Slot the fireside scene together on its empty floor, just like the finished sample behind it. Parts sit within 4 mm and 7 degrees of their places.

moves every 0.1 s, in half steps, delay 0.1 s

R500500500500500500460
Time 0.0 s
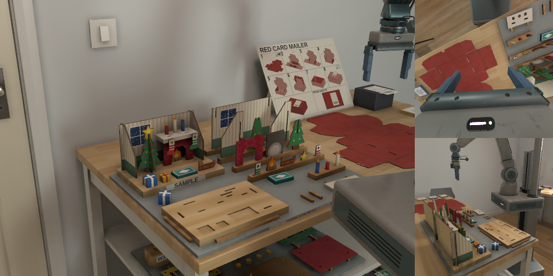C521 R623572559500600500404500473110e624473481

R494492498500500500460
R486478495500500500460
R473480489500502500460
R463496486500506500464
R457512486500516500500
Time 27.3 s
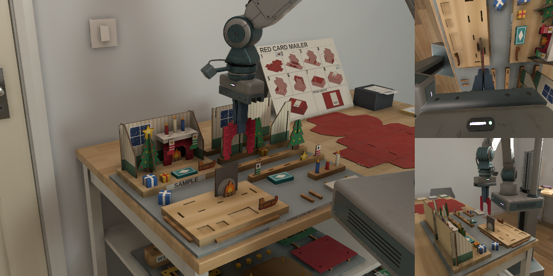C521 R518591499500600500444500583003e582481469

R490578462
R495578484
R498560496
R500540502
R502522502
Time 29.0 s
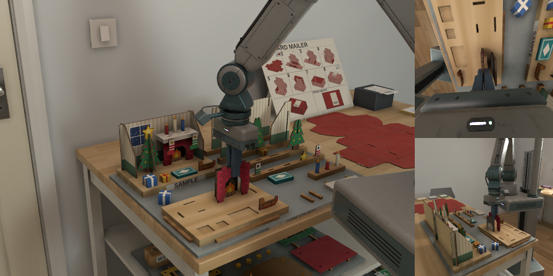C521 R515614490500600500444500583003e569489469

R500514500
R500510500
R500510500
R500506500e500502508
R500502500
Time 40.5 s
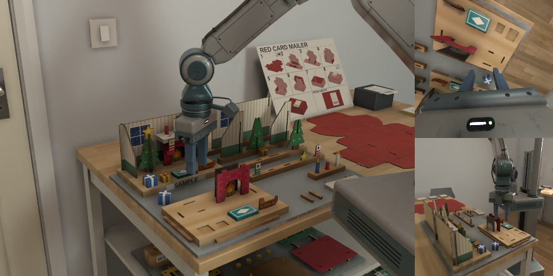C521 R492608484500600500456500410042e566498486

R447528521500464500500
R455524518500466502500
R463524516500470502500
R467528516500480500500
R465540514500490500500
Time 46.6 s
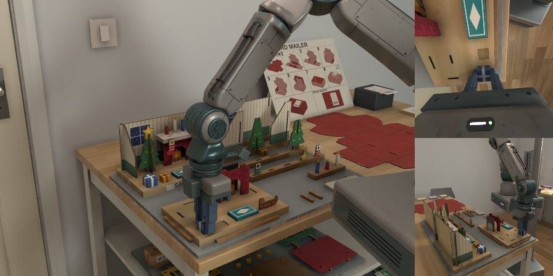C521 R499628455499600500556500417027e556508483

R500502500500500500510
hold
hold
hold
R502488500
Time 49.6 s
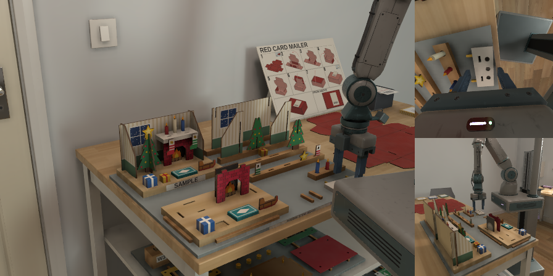C521 R591628515499600500548500412062e615485505

hold
R500500500
hold
R500508500
R498520500
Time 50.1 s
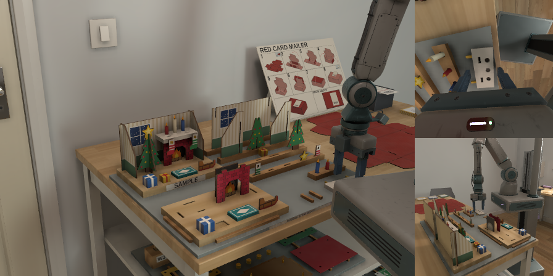C521 R591629515499600500547501412062e613485505

R498524500
R500520500
R502512498
R500506498
hold
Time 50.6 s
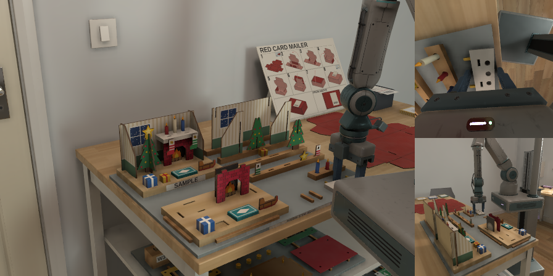C521 R591634515499600500547501412062e605488507

hold
R502500502502500498477
hold
R500498500500500500500
R500498500
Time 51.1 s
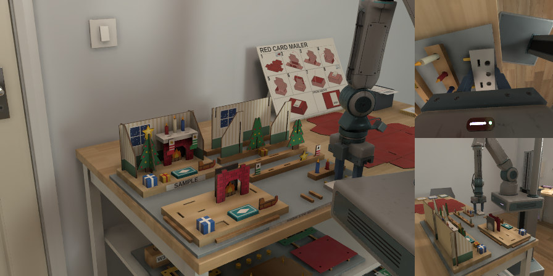C521 R591634515500600501548501412047e602488506

R500498500
R494484498e536492502
R490468497
R480464493
R465470488500502500500
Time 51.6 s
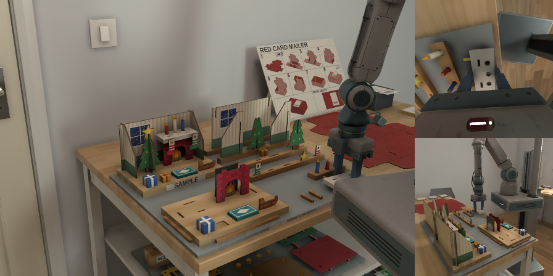C521 R589629515500600501547501412047e610486506

R467480490500512500500
R478488493500522500500
R484492495500530502500
R484492495500534500500
R486492495500536500500
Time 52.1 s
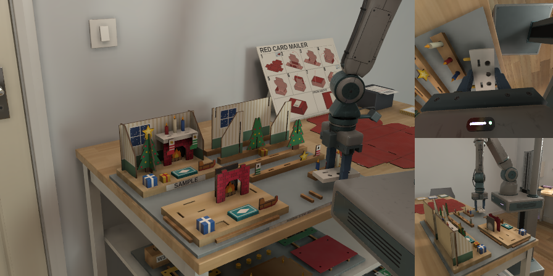C521 R582625512500600501531501405047e611483502

R484492495500536500500
R482492495500538500500
R478492493500538500500
R476490493500536500500
R472488491500536500500
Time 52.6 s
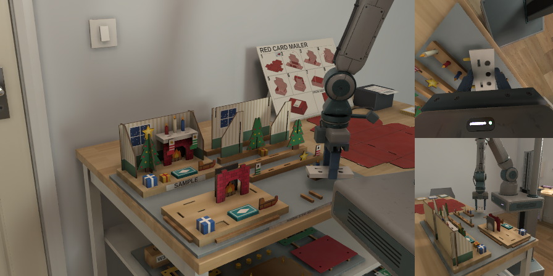C521 R577622511500600501496501400047e608482498

R467488490500538500500
R467488490500538500500
R467488490500536500500
R468488492500536502500
R469488490500538502500
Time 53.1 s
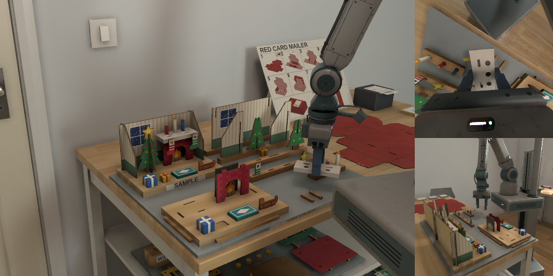C521 R568619508501600501462501408047e603481494

R467488490500538500500
R467488490500538500500
R467488490500536500500
R468486492500536500500
R467488490500538500500
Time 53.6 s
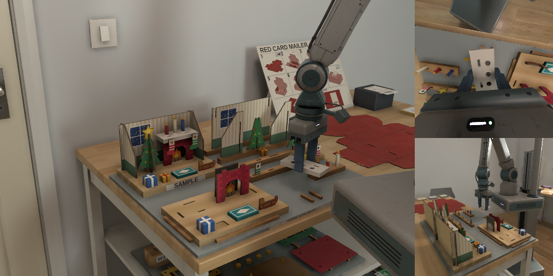C521 R559616505500600500432501427047e599480489

R467488490500538500500
R467488490500538500500
R467488490500538502500
R467488490500536502500
R467486490500536500500
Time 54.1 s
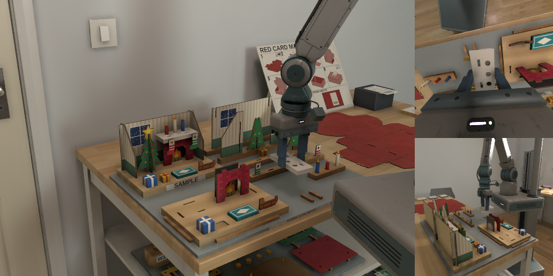C521 R550612502500600500410500456047e595480485

R467488490500538500500
R465488490500538500500
R467488490500536500500
R467488490500536500500
R467488490500538500500
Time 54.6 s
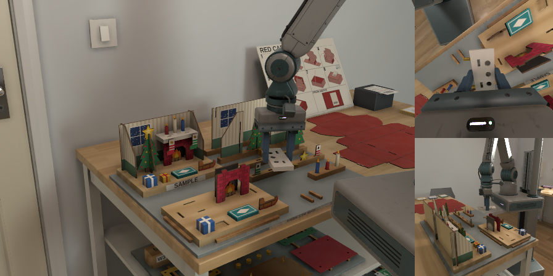C521 R541609500500600500401500490047e591480481

R465486490500538502500e490502493
R467486490500538502500
R468488492500538500500
R467488490500536500500
R469488490500536500500
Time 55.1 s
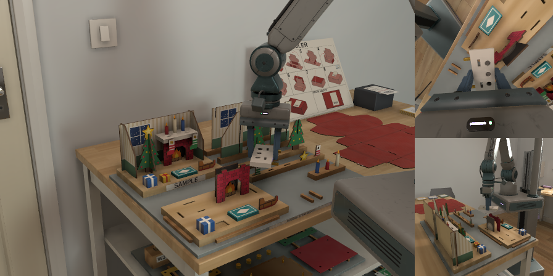C521 R532606497500600500403500526047e587481478

R472490491500536500500
R474492491500538500500
R478492493500538502500
R482492495500536502500
R484494495500536500500
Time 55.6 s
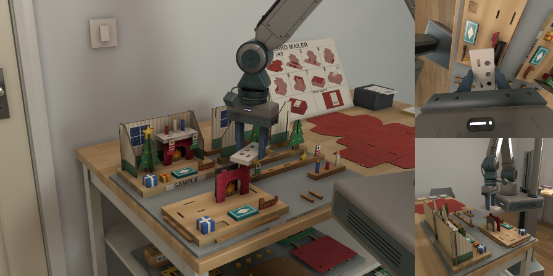C521 R525603495499600500418500558047e583481474

R484496495500536500500
R484496495500536500500
R486496495500530500500
R482498495500524500500
R469506490500514500500
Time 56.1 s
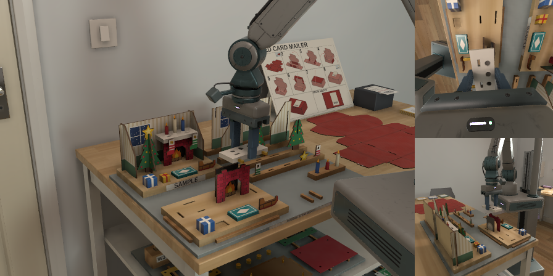C521 R520602493499600500440500580047e580482471

R459514488
R470520492
R490522499
R502512500
R502504500
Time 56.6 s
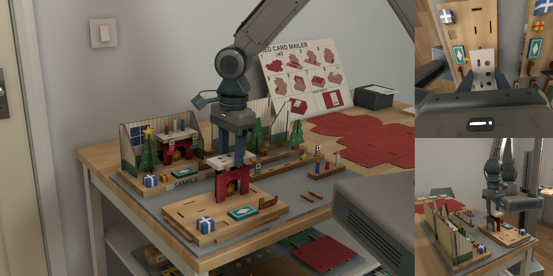C521 R514606492499600500444500583047e574486471

hold
hold
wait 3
R500506500
R500512500
R500512500500500502500
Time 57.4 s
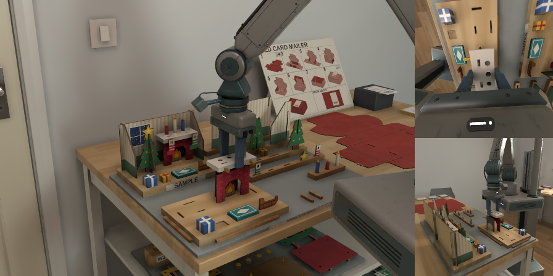C521 R514608491499600499443500582047e574487471

R500510500
R500508500
R500508500
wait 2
R500510500500498500500
R500510500500496500500
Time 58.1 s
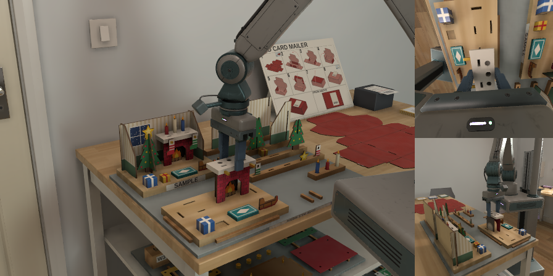C521 R514609491499600500443500582047e573487472

R500508500500494500500
hold
R502508500500502500500
R502508500500506500500
R502508500500508500500
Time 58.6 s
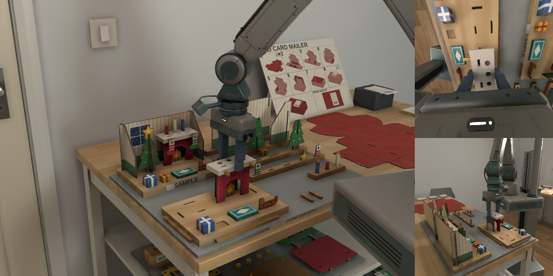C521 R514609491499600500443500582047e573487471

R502508500500508500500
R500506500500502502500
R500504500500496500500
R500504500500494500500
R500502500500494500500
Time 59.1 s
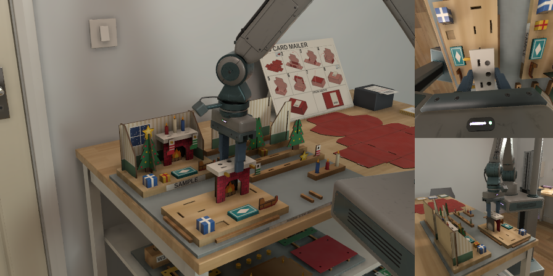C521 R514610491499600500443499582047e572488471

R500502500500498500500
R500502502500502500500
R500502502500504500500
hold
R502500500
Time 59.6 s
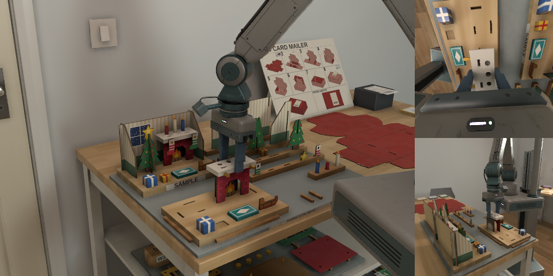C521 R514610492498600499444500583047e572488472

hold
R500502500
R500506500
R500510500
R500512500
R502510500
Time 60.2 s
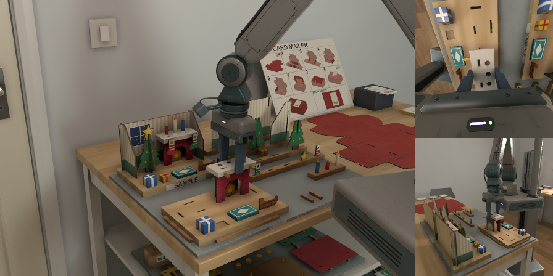C521 R514610491498600499444499583047e572488472

R502506500
R500502500
hold
hold
R502502500500500498510
R500502500500498498509
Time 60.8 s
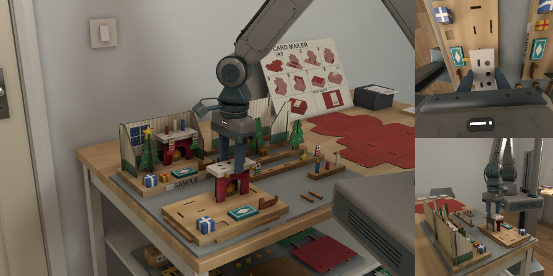C521 R514611491498600499444499583047e572488472

hold
hold
R502488500
R504468502500502502500
R521458513
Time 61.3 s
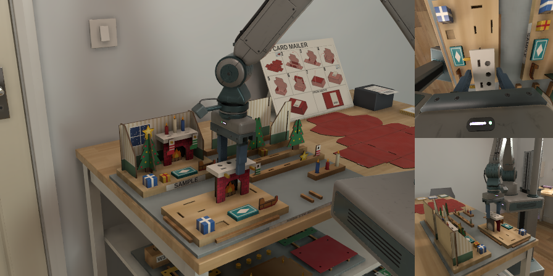C521 R514610491499600499443500582057e572488472

R548462530
R570478544
R583494552
R587506556500500500466
R587512556
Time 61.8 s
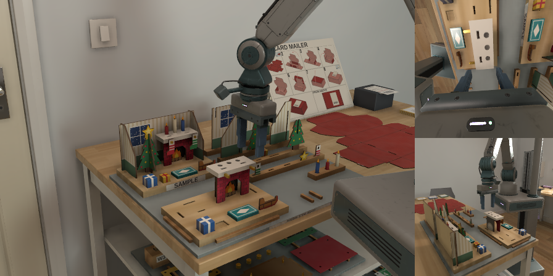C521 R528603500498600500444499583056e584481473

R587512556500500498500
R587512556
R587512556
R585512556
R585512556
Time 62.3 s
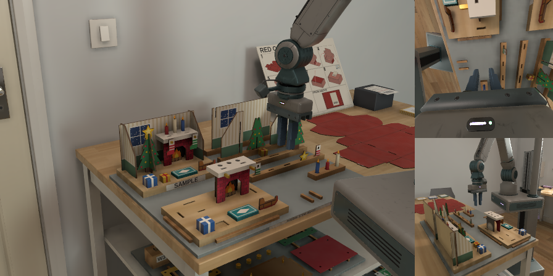C521 R551606515498600499444500583022e594478479

R587512556
R587512556
R587514556
R585514554502498498500e534506536
R581516552
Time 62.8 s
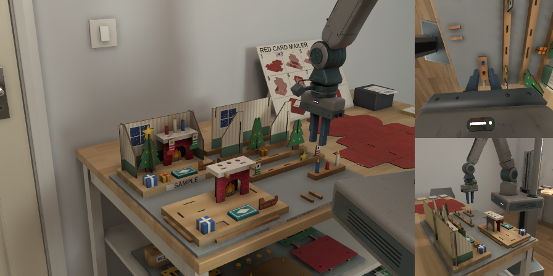C521 R575609530498600500444499583022e602478488

R566520543
R546526530
R527532517
R510538507
R502540502
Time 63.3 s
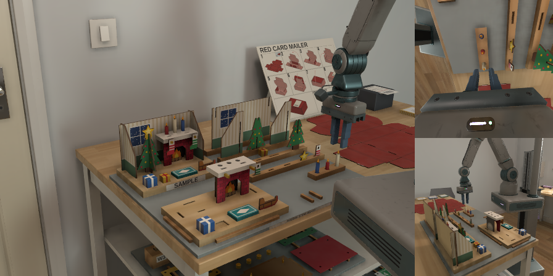C521 R591616540499600500443499582022e607482497

R500540500
R500534500
R500524500
R500512500
R500504500
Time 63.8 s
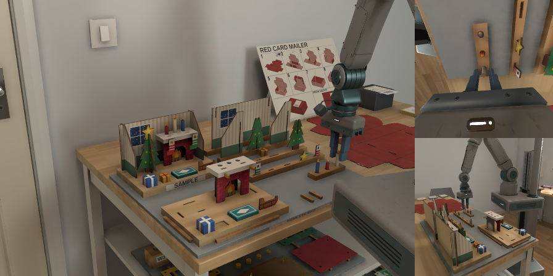C521 R591625540499600500443500582022e604487505

hold
hold
R500500500500500500478
hold
hold
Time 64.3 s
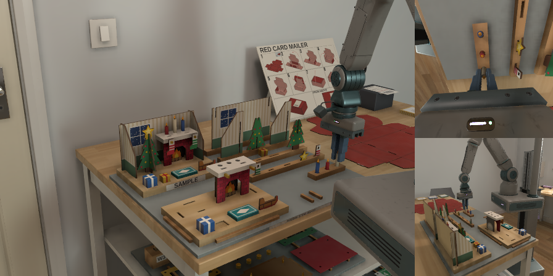C521 R591626540499600500443499582009e604487505

hold
R500490500
R500474500
R494450496
R481426489
